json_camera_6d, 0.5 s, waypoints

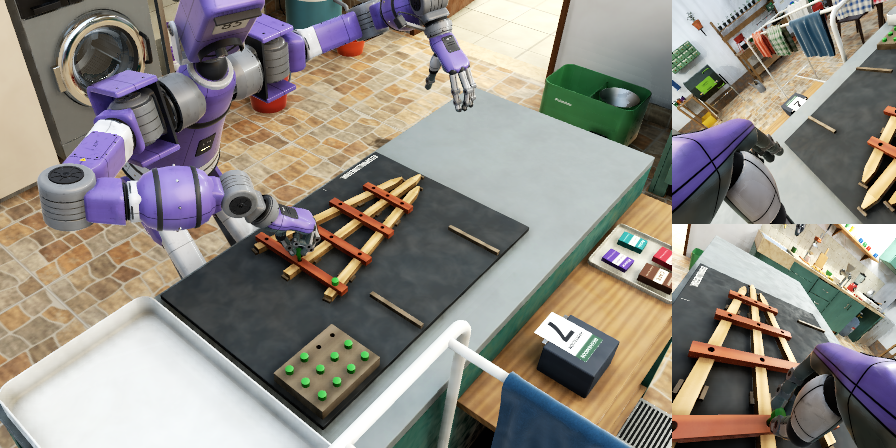R -80 52 1376, 5 73 68, 95 -24 20, 6, tips 15 36 124, 24 57 125, 6 57 125, -10 43 56. L 254 -302 1540, 0 76 65, -54 -55 64, 96, tips 15 12 123, 21 -106 124, 4 -106 125, -13 -107 122. Base. Camera 1007, 0 -76 -65
{"right": {"position": [-0.080, 0.052, 1.376], "rotation": [-0.308, -0.639, 0.705, 0.950, -0.243, 0.195], "gripper": 0.006, "thumb": [0.015, 0.036, 0.124], "index": [0.024, 0.057, 0.125], "middle": [0.006, 0.057, 0.125], "ring": [-0.010, 0.043, 0.056]}, "left": {"position": [0.254, -0.302, 1.540], "rotation": [-0.841, 0.355, -0.409, -0.542, -0.548, 0.637], "gripper": 0.096, "thumb": [0.015, 0.012, 0.123], "index": [0.021, -0.106, 0.124], "middle": [0.004, -0.106, 0.125], "ring": [-0.013, -0.107, 0.122]}, "base": [0.000, 0.000, 0.000]}

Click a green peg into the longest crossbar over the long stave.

{"right": {"position": [-0.079, 0.067, 1.389], "rotation": [-0.307, -0.639, 0.705, 0.950, -0.242, 0.195], "gripper": 0.000, "thumb": [0.017, 0.055, 0.117], "index": [0.022, 0.047, 0.122], "middle": [0.006, 0.048, 0.121], "ring": [-0.010, 0.043, 0.056]}, "left": {"position": [0.254, -0.302, 1.539], "rotation": [-0.841, 0.355, -0.410, -0.542, -0.549, 0.637], "gripper": 0.096, "thumb": [0.015, 0.012, 0.123], "index": [0.021, -0.106, 0.124], "middle": [0.004, -0.106, 0.125], "ring": [-0.013, -0.107, 0.122]}, "base": [0.000, 0.000, 0.000]}
